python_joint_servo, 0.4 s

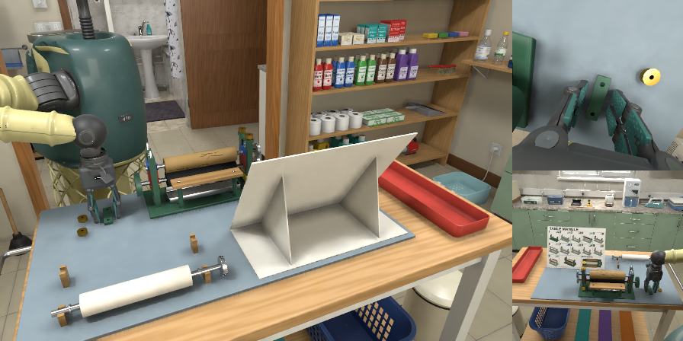R joints 127 67 50 128 -83 -78 84, 568 -330 889, 1 0 -100, -48 -87 0, 42. Torso joints 555. Base. Camera 1389 -724 1439, -54 70 -46, 79 61 0
arm.servo_j([2.216, 1.176, 0.868, 2.229, -1.451, -1.353, 1.462])
arm.gripper.move(0.042)
torso.move(0.555)
base.move(0.000, 0.000, 0.000)

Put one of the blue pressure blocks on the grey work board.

arm.servo_j([2.255, 1.176, 0.879, 2.227, -1.411, -1.385, 1.455])
